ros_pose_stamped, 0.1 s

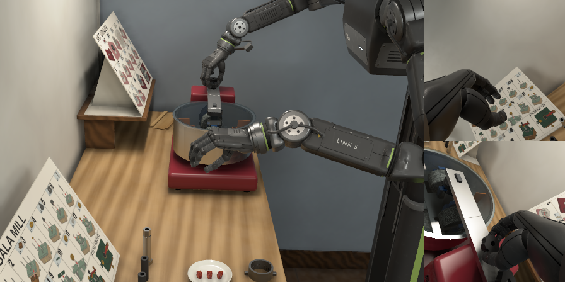R 452 -406 247, -2 -2 -100, 84 54 -3, 23, tips 13 23 104, 20 60 105, 5 58 105, -8 34 52, -18 33 47. L 500 310 304, 58 0 -82, -82 0 -58, 22, tips 12 -22 104, 18 -57 106, 3 -57 106, -11 -58 102, -23 -59 92. Base. Camera 528 1306 795, -4 -91 -40, -100 3 5
right_pose: {position: {x: 0.4519, y: -0.4063, z: 0.2467}, orientation: {x: -0.479, y: -0.878, z: 0.014, w: 0.003}}
right_gripper: {position: 0.0233}
right_thumb: {thumb_x: 0.0125, thumb_y: 0.0231, thumb_z: 0.1039}
right_index: {index_x: 0.0201, index_y: 0.0601, index_z: 0.1053}
right_middle: {middle_x: 0.0052, middle_y: 0.0579, middle_z: 0.1046}
right_ring: {ring_x: -0.0082, ring_y: 0.0337, ring_z: 0.0518}
right_little: {little_x: -0.0178, little_y: 0.0332, little_z: 0.0468}
left_pose: {position: {x: 0.5001, y: 0.3102, z: 0.3037}, orientation: {x: -0.674, y: 0.674, z: -0.213, w: 0.214}}
left_gripper: {position: 0.0224}
left_thumb: {thumb_x: 0.0125, thumb_y: -0.0218, thumb_z: 0.1042}
left_index: {index_x: 0.0182, index_y: -0.0566, index_z: 0.1056}
left_middle: {middle_x: 0.0028, middle_y: -0.0572, middle_z: 0.1056}
left_ring: {ring_x: -0.0107, ring_y: -0.0576, ring_z: 0.1025}
left_little: {little_x: -0.0229, little_y: -0.0591, little_z: 0.0919}
base: {forward: 0.0000, left: 0.0000, turn_left: 0.000}

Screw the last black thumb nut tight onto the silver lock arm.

right_pose: {position: {x: 0.4517, y: -0.4043, z: 0.2471}, orientation: {x: -0.661, y: -0.750, z: 0.004, w: 0.003}}
right_gripper: {position: 0.0088}
right_thumb: {thumb_x: 0.0165, thumb_y: 0.0538, thumb_z: 0.0906}
right_index: {index_x: 0.0175, index_y: 0.0411, index_z: 0.0991}
right_middle: {middle_x: 0.0045, middle_y: 0.0421, middle_z: 0.0985}
right_ring: {ring_x: -0.0082, ring_y: 0.0337, ring_z: 0.0498}
right_little: {little_x: -0.0178, little_y: 0.0332, little_z: 0.0448}
left_pose: {position: {x: 0.5010, y: 0.3100, z: 0.3034}, orientation: {x: -0.674, y: 0.674, z: -0.212, w: 0.214}}
left_index: {index_x: 0.0181, index_y: -0.0563, index_z: 0.1055}
left_middle: {middle_x: 0.0029, middle_y: -0.0569, middle_z: 0.1055}
left_little: {little_x: -0.0235, little_y: -0.0592, little_z: 0.0919}
base: {forward: 0.0001, left: 0.0000, turn_left: -0.001}
